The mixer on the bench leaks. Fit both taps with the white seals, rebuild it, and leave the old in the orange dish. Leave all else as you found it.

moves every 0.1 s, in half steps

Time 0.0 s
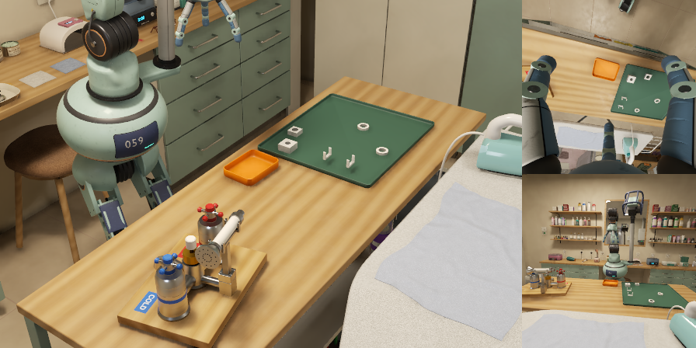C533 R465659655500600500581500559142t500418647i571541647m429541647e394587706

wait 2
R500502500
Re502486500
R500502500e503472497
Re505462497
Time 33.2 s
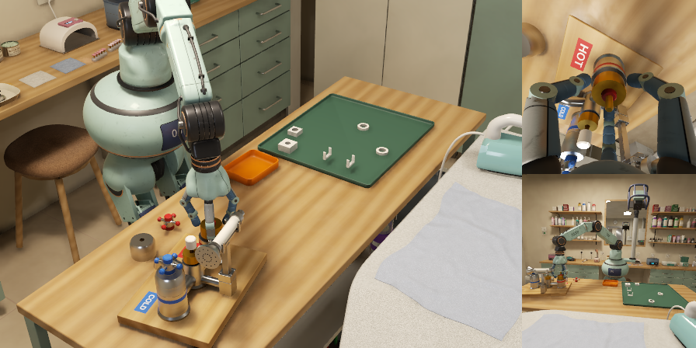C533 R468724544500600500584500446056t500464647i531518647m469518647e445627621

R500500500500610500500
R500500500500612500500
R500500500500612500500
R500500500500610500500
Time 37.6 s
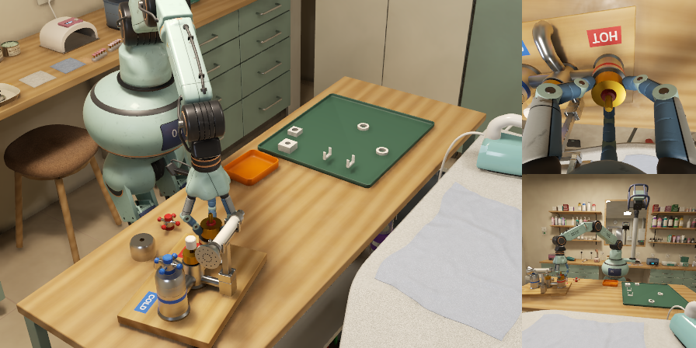C533 R468724544500600500581500558042t500471646i524515646m475515646e445627621

R500498500500390500500
R500498500500390500500
R500498500500392500500
R500498500500410498500
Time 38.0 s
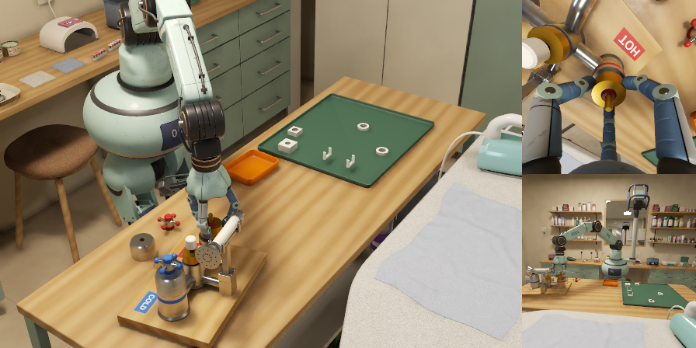C533 R468724544500600500514500599042t500471646i525515646m475515646e445627621

R500498500500430498500
R500498500498460500500
hold
R500498500500498500500
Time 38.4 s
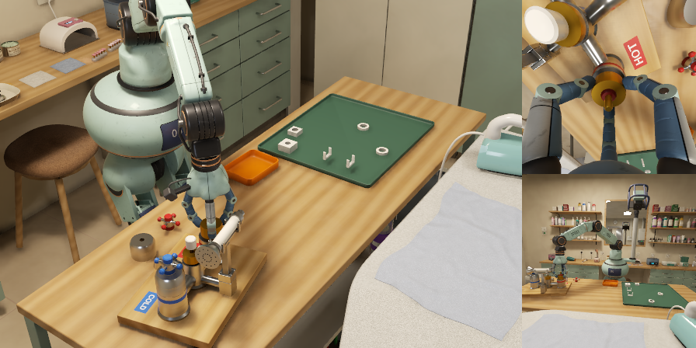C533 R468724544500600500490500599042t500471646i524515646m475515646e445627621

hold
hold
R500500500500502500500t500508497i490492496m511493496
R500500500500506500500t500503499i497497499m504498499
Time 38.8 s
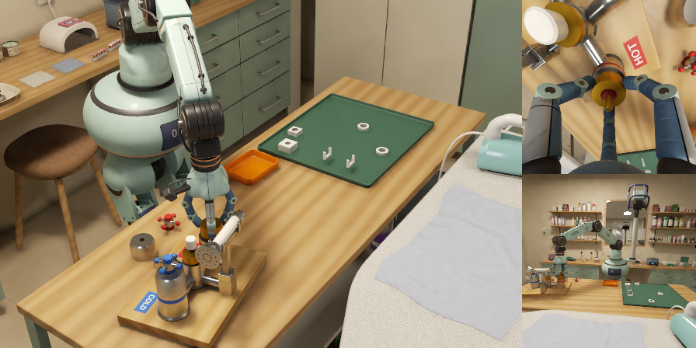C533 R468724544500600500490500600042t500471646i525515646m475515646e445627621

R500498500500516500500t500499500i501501500m499500500
R500500500500532500500t500497500i502502500m497501500
R500500500500564500500t500495500i504503500m495502500
R500500500500594500500t500495500i505503500m495502500
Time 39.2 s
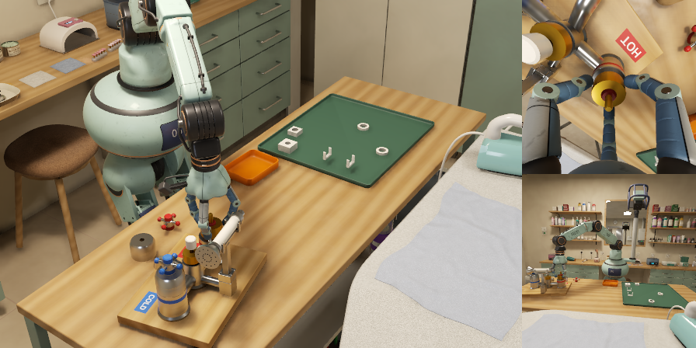C533 R468724544500600500526500596050t500466647i528516647m472517647e445627621

R500500500500608500500t500497500
R500500500500612500500i502501500m498501500
R500500500502612500500
R500500500502610500500
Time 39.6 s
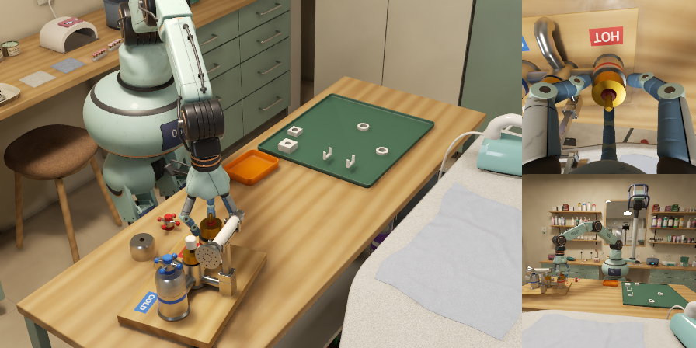C533 R468724544500600500589500545056t500464647i531518647m469518647e445627621

R500502500500610500500
R500502500500612500500
R500500500500610500500
R500500500500612500500
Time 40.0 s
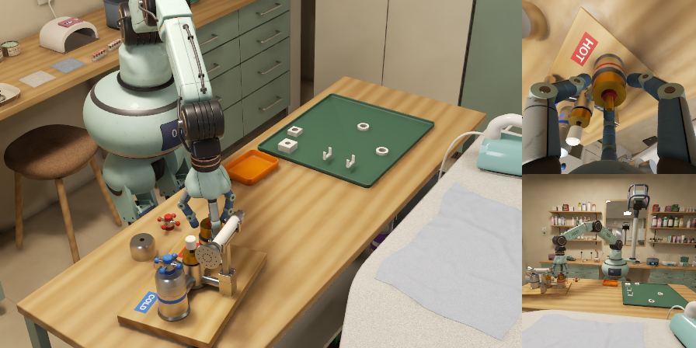C533 R468724544500600500593500463056t500464647i531518647m469518647e445627621

R500500500502610500500
R500500500502610500500
R500500500500610500500
R500500500500612500500
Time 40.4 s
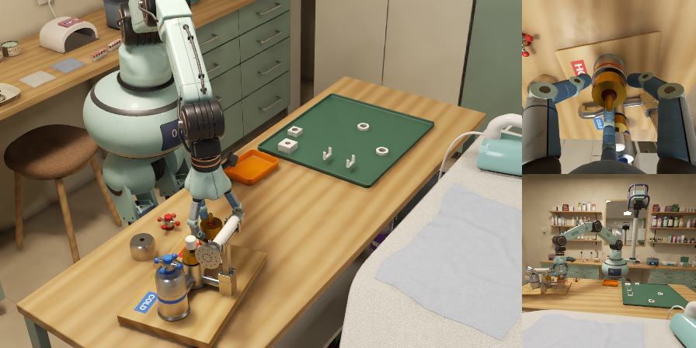C533 R468724544500600500545500411056t500464647i531518647m469518647e445627621

R500500500500610500500
R500500500500608500500
R500500500500608500500
R500500500500612500500
